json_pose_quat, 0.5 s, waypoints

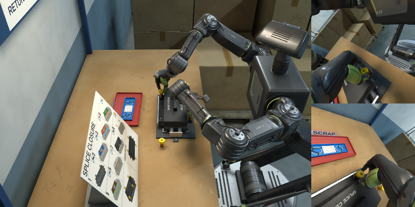R 526 -89 92, 2 0 -100, 59 -81 1, 10, tips 9 29 124, 15 63 126, 7 45 63, -11 43 56, -22 42 51. L 391 85 94, -1 -1 -100, 41 91 -1, 10, tips 19 -30 124, 16 -64 125, 6 -45 63, -10 -43 56, -22 -41 51. Base. Camera 491 1135 996, 4 -78 -63, -100 -3 -2
{"right": {"position": [0.526, -0.089, 0.092], "rotation": [0.005, 0.951, 0.309, 0.009], "gripper": 0.010, "thumb": [0.009, 0.029, 0.124], "index": [0.015, 0.063, 0.126], "middle": [0.007, 0.045, 0.063], "ring": [-0.011, 0.043, 0.056], "little": [-0.022, 0.042, 0.051]}, "left": {"position": [0.391, 0.085, 0.094], "rotation": [0.003, -0.212, -0.977, 0.006], "gripper": 0.010, "thumb": [0.019, -0.030, 0.124], "index": [0.016, -0.064, 0.125], "middle": [0.006, -0.045, 0.063], "ring": [-0.010, -0.043, 0.056], "little": [-0.022, -0.041, 0.051]}, "base": [0.000, 0.000, 0.000]}

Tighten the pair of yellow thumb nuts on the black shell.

{"right": {"position": [0.527, -0.088, 0.091], "rotation": [0.004, 0.952, 0.307, 0.006], "gripper": 0.023, "thumb": [0.016, 0.020, 0.124], "index": [0.015, 0.073, 0.126], "middle": [0.006, 0.043, 0.071], "ring": [-0.010, 0.041, 0.062], "little": [-0.022, 0.041, 0.055]}, "left": {"position": [0.392, 0.085, 0.093], "rotation": [0.002, -0.211, -0.977, 0.004], "gripper": 0.023, "thumb": [0.016, -0.021, 0.124], "index": [0.016, -0.073, 0.125], "middle": [0.006, -0.044, 0.070], "ring": [-0.010, -0.041, 0.061], "little": [-0.021, -0.040, 0.056]}}
